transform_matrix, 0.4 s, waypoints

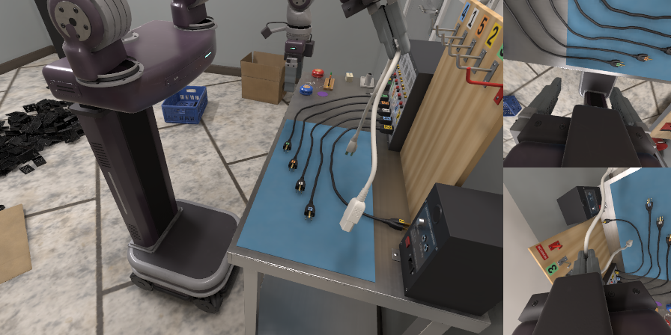R 580 -142 394, 55 -7 -83, -83 11 -55, 6. L 372 181 180, 0 0 -100, 0 -100 0, 94. Base. Camera 510 -634 531, -24 72 -65, 95 32 0
right matrix: -0.133 -0.826 0.547 0.580 -0.991 0.110 -0.074 -0.142 0.001 -0.552 -0.834 0.394; gripper: 0.006
left matrix: 1.000 0.000 -0.001 0.372 0.000 -1.000 -0.001 0.181 -0.001 0.001 -1.000 0.180; gripper: 0.094
base: 0.000 0.000 0.000

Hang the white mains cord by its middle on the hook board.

right matrix: -0.224 -0.751 0.621 0.647 -0.975 0.175 -0.141 -0.178 -0.003 -0.636 -0.771 0.399; gripper: 0.000
left matrix: 1.000 0.000 -0.001 0.373 0.000 -1.000 0.000 0.181 -0.001 0.000 -1.000 0.180
base: -0.001 0.000 -0.001
